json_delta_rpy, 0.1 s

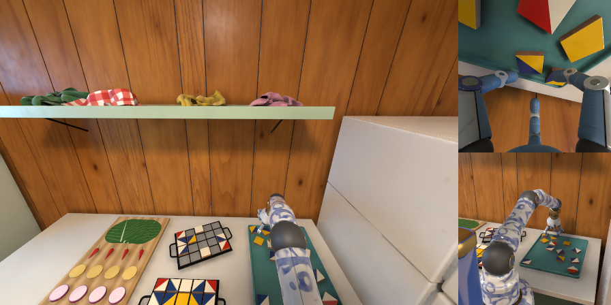R 770 -15 48, 36 13 -93, 6 98 16, 60, tips 0 -38 139, 34 19 140, -32 19 139. Base. Camera 33 154 767, 93 3 -35, 4 -100 0

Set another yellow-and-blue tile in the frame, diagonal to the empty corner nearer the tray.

{"arm": {"position": {"x": -0.1, "y": -0.6, "z": -0.9}}}
